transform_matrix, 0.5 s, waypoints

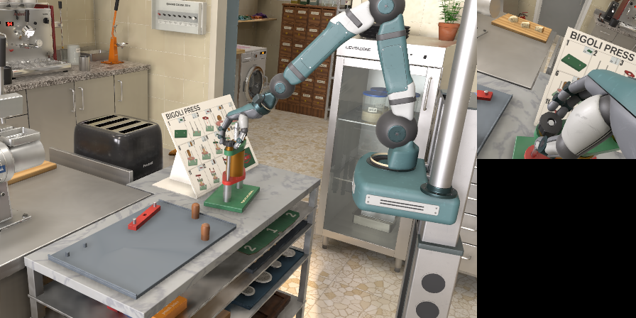R 540 46 213, 16 34 -93, 91 -42 0, 38, tips 15 20 124, 24 73 125, 6 73 125. Base. Camera 110 1444 670, 26 -91 -33, -95 -29 6
matrix: 0.386 0.909 0.157 0.540 0.843 -0.417 0.340 0.046 0.375 0.001 -0.927 0.213; gripper: 0.038; thumb: 0.015 0.020 0.124; index: 0.024 0.073 0.125; middle: 0.006 0.073 0.125
base: 0.000 0.000 0.000

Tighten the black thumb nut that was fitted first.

matrix: 0.095 0.995 0.013 0.540 0.989 -0.096 0.117 0.048 0.118 0.002 -0.993 0.213; gripper: 0.037; thumb: 0.015 0.021 0.124; middle: 0.006 0.074 0.125
